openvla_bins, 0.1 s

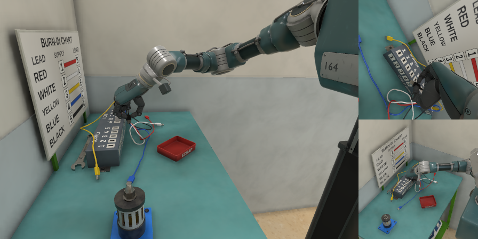R -174 -7 689, -16 73 67, -92 13 -37, 4, tips 20 32 108, 18 56 111, 6 45 62, -10 43 56, -22 42 51. Base. Camera 1194, 4 -92 -39

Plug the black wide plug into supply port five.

138 130 123 118 123 120 0 128 129 126 128 127 126 128 128 128 128 128 128 128 128 128 128 128 128
